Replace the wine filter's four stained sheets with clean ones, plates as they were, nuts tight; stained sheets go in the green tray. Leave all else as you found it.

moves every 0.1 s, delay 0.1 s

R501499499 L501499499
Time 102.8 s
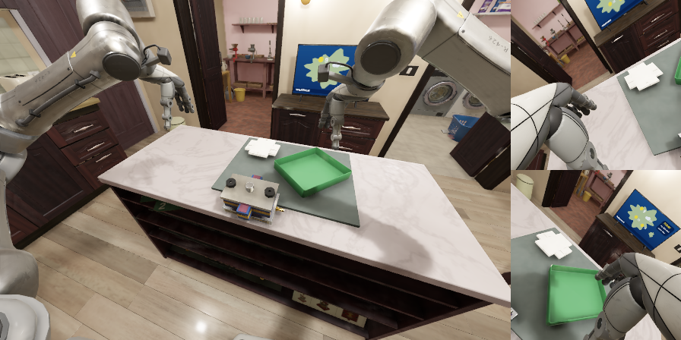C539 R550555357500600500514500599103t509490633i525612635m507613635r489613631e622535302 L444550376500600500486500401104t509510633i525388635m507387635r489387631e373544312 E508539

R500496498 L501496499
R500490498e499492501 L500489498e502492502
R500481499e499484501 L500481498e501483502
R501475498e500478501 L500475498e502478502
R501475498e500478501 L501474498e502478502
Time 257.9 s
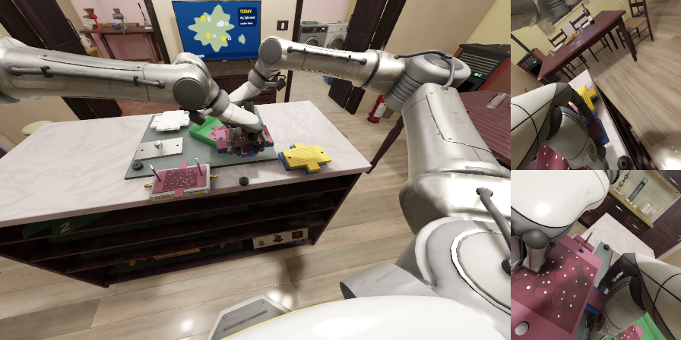C546 R490581379499600500402499479019t516525622i517574623m507548568r489547560e591534345 L498581346500600499402500479021t515475622i518425624m507452568r489454560e398515300 E481546

R554499513500499499500t503531489 L554499513t500490498e550506522
R553499514t502531489 L554499514t500490498e551506519
R553500514499499499500t502531489 L554499514501499500500t500490498i501509497
R554499514t502531489 L554499513t500490498
R553499513t502531489 L554499513t500490498
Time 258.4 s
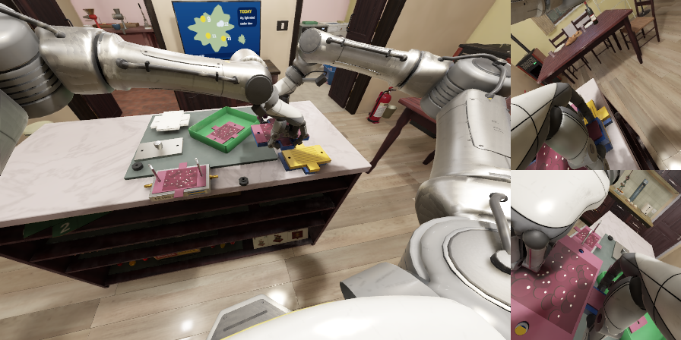C546 R518582386500600500402499478019t516525622i517574623m507548568r489547560e606535336 L526581354500600499402499478021t515475623i517425624m507452568r489454560e425516310 E481546

R553503513500499499500t502531489 L554502513t500490498e557515507
R549509512t502531489 L550508512501499499500t500490498e555517504
R536522509t502531489 L537522509t500490498e542524504
R521535505t502531489 L521535505t500491498e528527505
R508543502t502531489 L508543502t500491498e514527504
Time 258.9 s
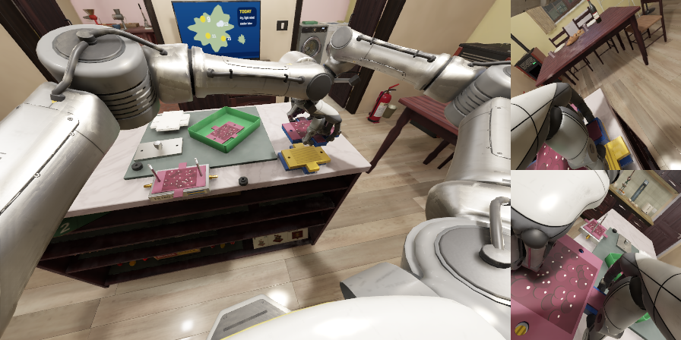C546 R543586393499600499403499477019t516525622i517574623m507548568r489547560e614537330 L552586361499600499403499477021t515475623i517425624m507452568r489454560e451523314 E481546

R502544500t502531489 L501545500t500490498e507527504
R499537499t502531489 L499538499t500490498
R499527498t502531489 L499529498t500490498
R500519498t502531489 L500520498t500491498
R500512498t501524493i504477490e497504503 L499514498t500493498i501507498
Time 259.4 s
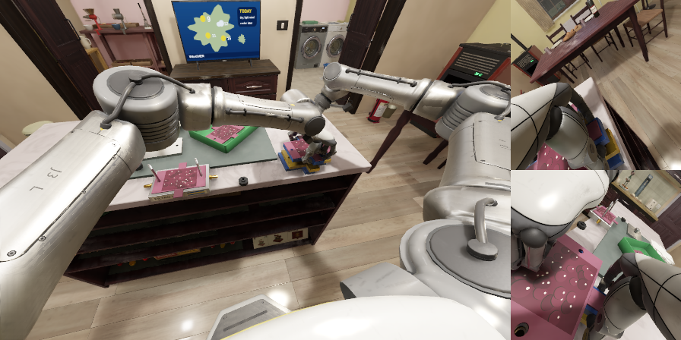C546 R546607394500600499403500477019t516525622i517574623m507548568r489547560e615545330 L554606362500600499403500477021t515475623i517425624m507452568r489454560e455534315 E481546

R499506498t500508498i501491497 L499506498t500498499i500502499
Rt500499500i500500501 Lt500501500i500499500
Ri500501500
L499500499
Rt500501499i500501500 Lt500501501i500499500
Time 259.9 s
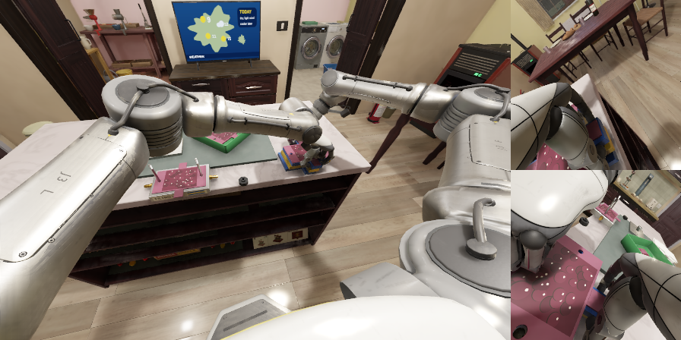C546 R546610394500600499403500477022t515522622i517574623m507548568r489547560e615545331 L555610362500600500403500477023t515477622i517423624m507452568r489454560e456537316 E481546

Rt500498500i500503501 Lt499504501i499497500
Rt499496500i499507501m500499504r500499503 Lt499506500i499495499m500501504r500501503
Rt499496500i498508501m500499507r500497506 Lt499506500m500502507r500501506
Rt500498500i499508501m500498508r500497507 Lt499505500i500498500m500502508r500501506
Rt500501500i499506501m500500506r500498507 Lm500500507r500501506
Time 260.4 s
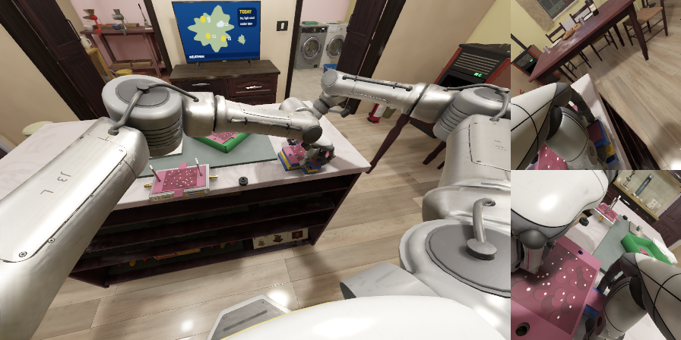C546 R546610394500600499403500477028t515519622i517579623m507547572r489545563e615545331 L554610362500600500403500477029t515481622i516419623m507453572r489455564e455537316 E481546

Ri499505501m500500505 Lr500501505
Rr500500503 Lm499499503
Ri499502502 Lt500500501
R500499499 L499499499t500499501m500500501
R500491499i500500502 L499493499
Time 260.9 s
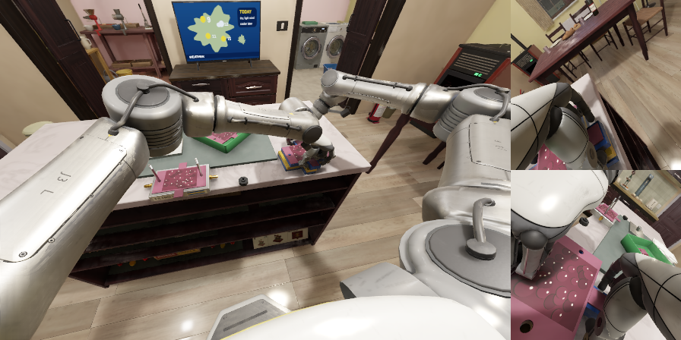C546 R546610394500600499403500477029t515520622i516584623m507547580r489543571e615545331 L554610362500600500403500477032t514483622i517418624m506453580r489456571e456537316 E481546

R500480499 L500487499t500497500i500502500r500500501
R500470499i500498499 L499484499t501494500i500505500
R503465499i500497499 L498485499501500499500t502491499i501508500
R519470503 L497490500502500499500t502490500i501505500
R537478508 L498494502502500498500i501505500
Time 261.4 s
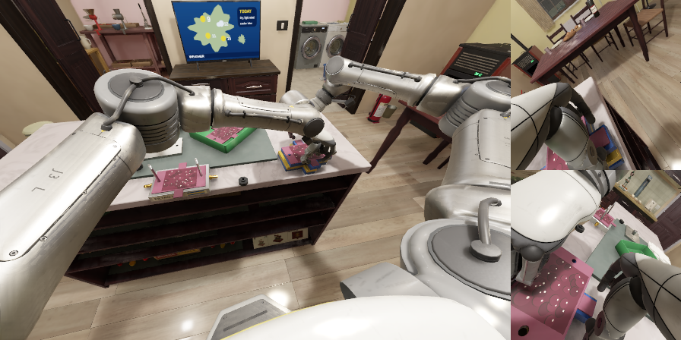C546 R547600394500600500403500477028t515520622i516583624m507547580r489543571e615541330 L554605362501600500403501477023t515477622i517423624m507453580r489456572e454534315 E481546

R549486511e505495495 L498497502502500498500i500504500e499499500
R553491511e503495496 L498498502503500498500t500498499i500503499
R554492506 L498498501t500492497i501509497m500500498r500500497
R554494499 Lt500499500i500501500m500500501r500501500
R554497491 Lm500500501r500500501
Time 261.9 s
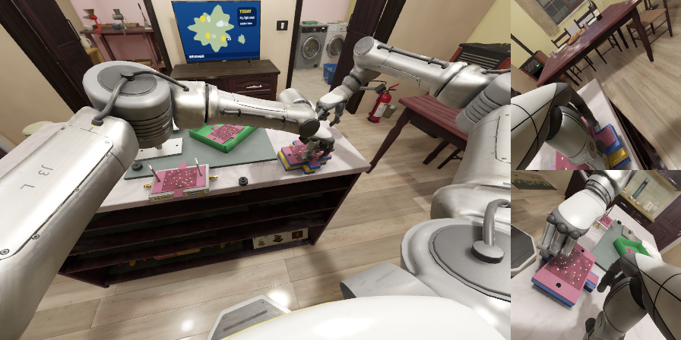C546 R571592399500600499403499477028t515520622i516582624m507547580r489543571e619538325 L554603364503600504403504477010t517468621i518431622m507453579r489456571e452532315 E481546

R552499486
R544499485
R534498488
R518499493
R505499497
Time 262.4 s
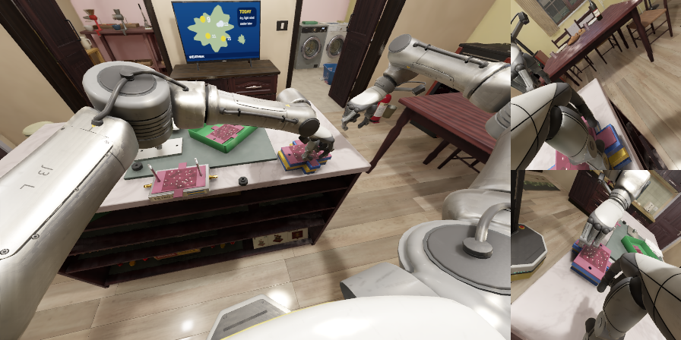C546 R596592394500600500403500477028t515520622i516582624m507547580r489543571e626537318 L553603364503600504403504477011t517469622i518430623m507453580r489456572e452532315 E481546

hold
hold
hold
hold
R499499498 L498498498
R498499498 L497498497
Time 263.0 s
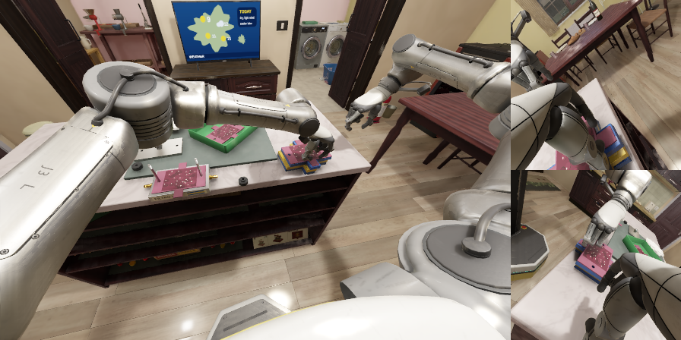C546 R597592393500600499403500477028t515520622i516582624m507547580r489543571e626536317 L553603364503600504403504477011t516469622i518430623m507453580r489456572e452532315 E481546

R498499498
hold
hold
Ri500498499 L499503497500499500500
Rt501503501i501495500 L497506497499499499500
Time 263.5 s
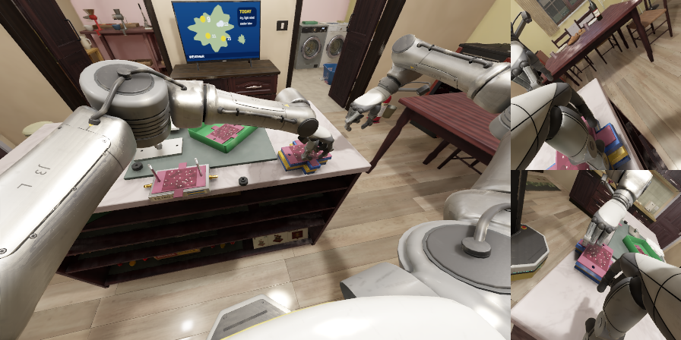C546 R597592393500600499403500477028t515520622i516582624m507547580r489543571e627536317 L553603364503600504403504477011t516469622i518430623m507453580r489456572e452532315 E481546

Rt501504500 L497506497
L498504498
Ri500498499 L499503498
Rt500505499i501493498m500500498r500500498 L500503498
Rt500499500i500499500m500500501r500500501
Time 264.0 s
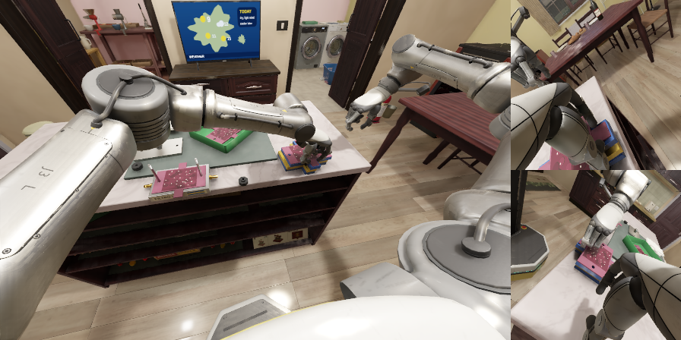C546 R597592393500600499403500477021t515524622i517576623m507547580r489543571e627536317 L552606363504600503403505476011t516469622i518430623m507453580r489456572e451534316 E481546

Rt500500501i500502501r500500501
Ri499504501 Lt500499500i500501500
L499500499t501496500i501504500
Lt500495499i501505499m500500499r500500499
Lt500496499m500500498r500500498
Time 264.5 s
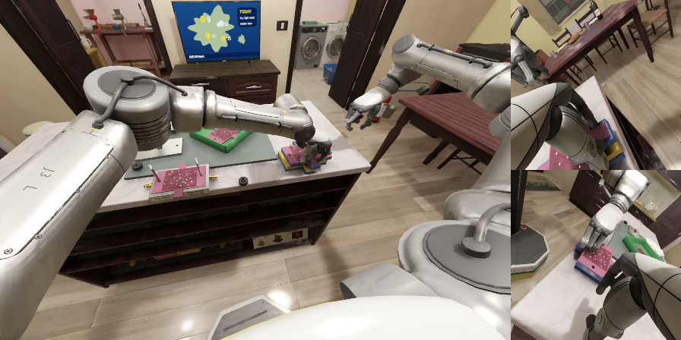C546 R597592393500600499403500477020t515525623i517577624m507547581r489543571e627536317 L552606363504600503403505476010t517468622i518431624m507453580r489456572e451534316 E481546

Lt500495499i500505498m500500497r500500497
hold
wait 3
L499499498m500500499r500500499
L499497498
L499493498t501494498i501505498
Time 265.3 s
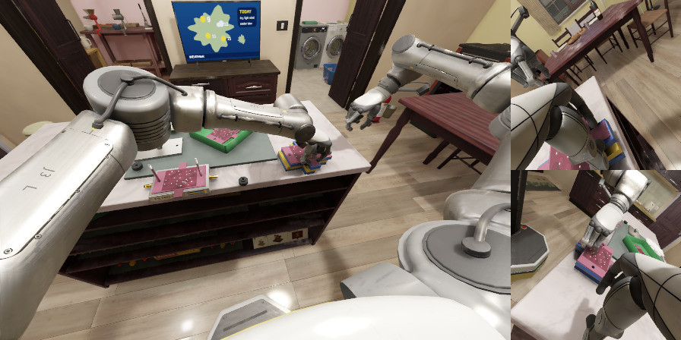C546 R597592393500600499403500477020t515525623i517577624m507547581r489543571e627536317 L552606363504600503403505476010t517468622i518431624m507453577r489456568e451534316 E481546

L499490499t501493498i501506498
L499492498
Lt501492498i501508497m500500499r500499499
Lt501491497i502509496m500500498r500499498
Lt501490497i502510496
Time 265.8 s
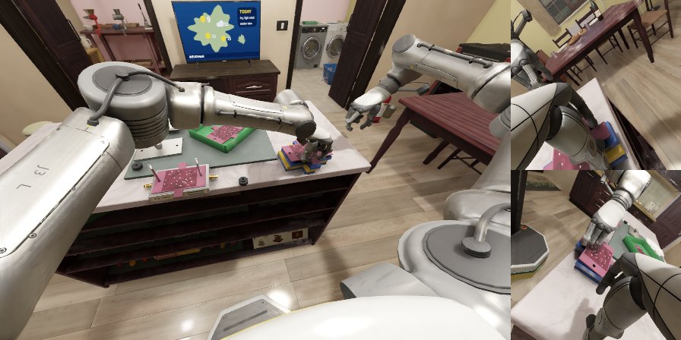C546 R597592393500600499403500477020t515525623i517577624m507547581r489543571e627536317 L552604363504600503403505476010t517467622i518431624m507453576r489456567e450533315 E481546

Lt501489497i502511496
Lt501489496m500500499r500500499
Lt501488496i501512495
Lt501487495i502513494m500499498r500500499
Lt501486496i502514494r500500498
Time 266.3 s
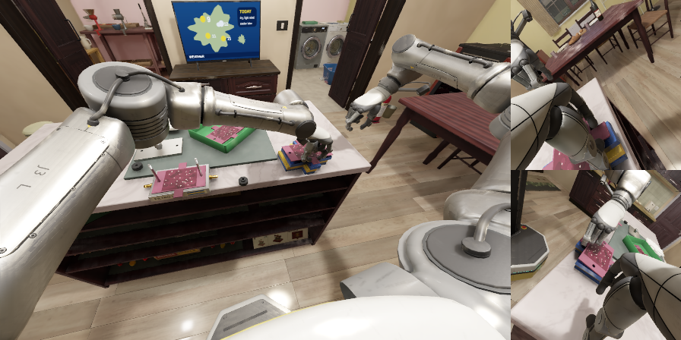C546 R597592393500600499403500477020t515525623i517577624m507547581r489543571e627536317 L552604363504600503403505476010t517467622i518431624m507453574r489455565e450533315 E481546

L499498499501499500500t502485495i503515493m500500498
L499495499503499500500t502485495r500499498
L499492498505500501500t502484494i503516492m500500498
L500490497506500502500t502483494i503517492
L500488497507500502500t502482493m500499498r500499499e507482496
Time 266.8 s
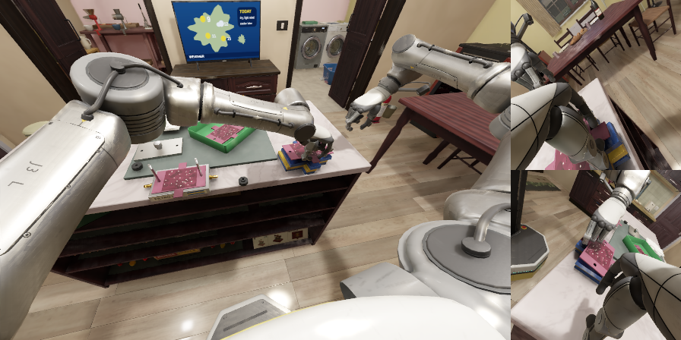C546 R597592393500600499403500477020t515525623i517577624m507547581r489543571e627536317 L552602363503600508403505476010t517467623i518431624m507452571r489454563e450530315 E481546

L499485497506500501500t502482493m500499498r500499498e505482496
L499480497504500501500t502483494
L496474499t502484494
L491470503501499500500t502484494m500500499
L480476510500495500500t502484494
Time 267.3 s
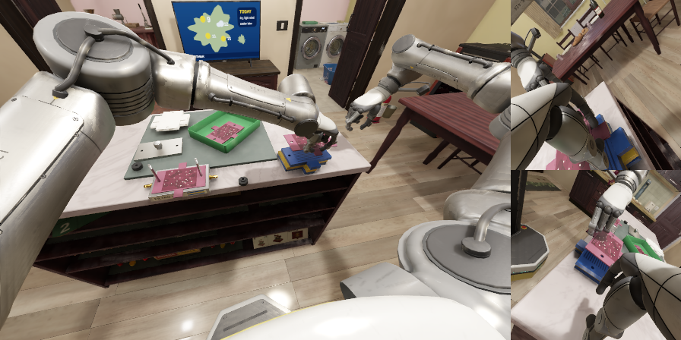C546 R597592393500600499403500477020t515525623i517577624m507547581r489543571e626536317 L551592364501599515403505476010t517467623i519431624m507451568r489453561e450520313 E481546

L470486517500491500500e485491498
L463494522500489500500e482495499
L460497524500489500500e481497499
L460499524500489500500e482500500
L461499524500489500500e483502500
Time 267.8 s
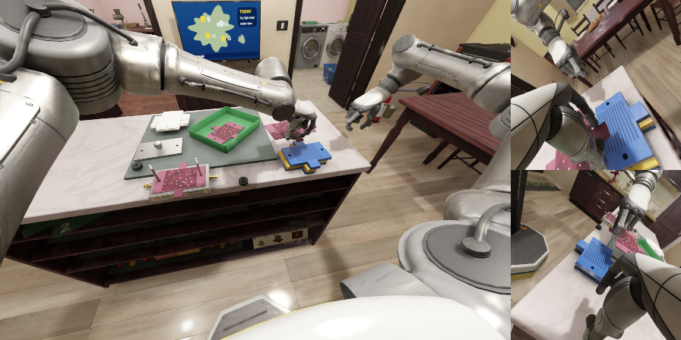C546 R597592393500600499403500477020t515525623i517577624m507547581r489543571e627536317 L535587375499599515408505460010t517467623i519431624m507451568r489453561e441515311 E481546

L460499524500489500500e484502500
L459499524500489500500e485501499
L460499524500489500500
L460499523500489500500
L460499523500489500500
